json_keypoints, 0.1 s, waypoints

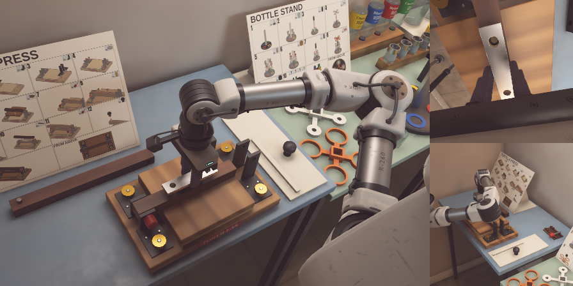R 613 84 921, 0 0 -100, 100 5 0, 27. Base. Camera 145 398 1666, 53 -41 -74, -50 -86 12
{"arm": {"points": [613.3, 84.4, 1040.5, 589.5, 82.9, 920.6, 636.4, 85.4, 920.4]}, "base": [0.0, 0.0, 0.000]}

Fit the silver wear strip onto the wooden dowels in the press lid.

{"arm": {"points": [612.9, 83.5, 1032.5, 602.7, 82.7, 912.5, 622.6, 83.8, 912.5]}, "base": [0.5, -0.3, 0.000]}
